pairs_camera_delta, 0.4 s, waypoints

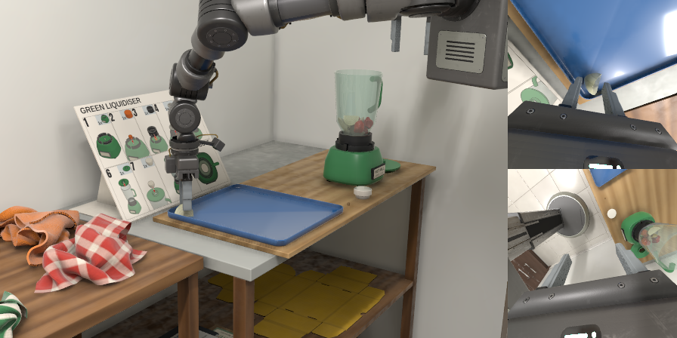R 369 -284 1537, -1 96 27, -64 -21 74, 82. L -161 79 1547, -1 96 26, 25 26 -93, 38. Camera 534, 1 -96 -26

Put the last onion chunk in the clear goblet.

R: position x=+0 y=+0 z=+0 rotation rx=+0.0 ry=+0.1 rz=+0.0 | L: position x=-1 y=+16 z=+4 rotation rx=+0.1 ry=-1.0 rz=-0.2
